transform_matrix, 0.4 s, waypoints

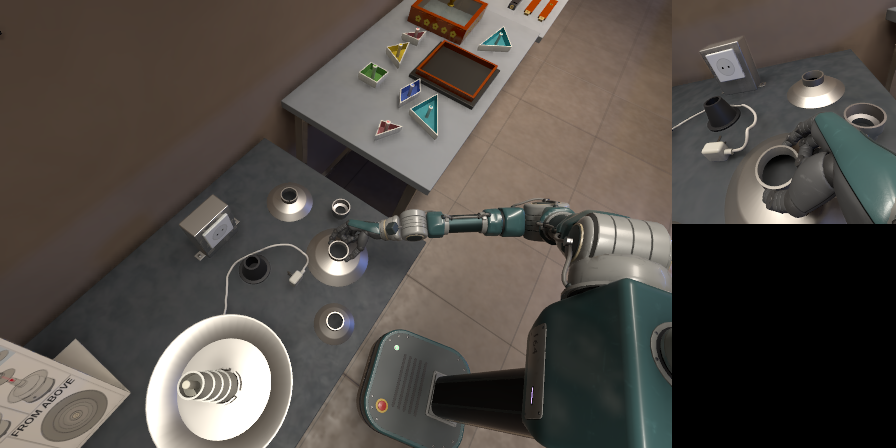R 467 -208 46, 36 68 -64, 88 -47 0, 35, tips 15 12 124, 16 80 126, 6 44 71, -10 40 63, -21 39 57. Base. Camera 418 161 898, 9 -46 -88, -93 -35 8
matrix: 0.306 0.882 0.359 0.467 0.565 -0.472 0.677 -0.208 0.766 -0.004 -0.643 0.046; gripper: 0.035; thumb: 0.015 0.012 0.124; index: 0.016 0.080 0.126; middle: 0.006 0.044 0.071; ring: -0.010 0.040 0.063; little: -0.021 0.039 0.057
base: 0.000 0.000 0.000

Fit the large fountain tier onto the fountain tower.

matrix: 0.306 0.882 0.360 0.467 0.565 -0.472 0.677 -0.208 0.766 -0.004 -0.643 0.079; gripper: 0.020; thumb: 0.016 0.030 0.122; index: 0.017 0.062 0.123; middle: 0.006 0.044 0.066; ring: -0.010 0.040 0.060; little: -0.021 0.039 0.054
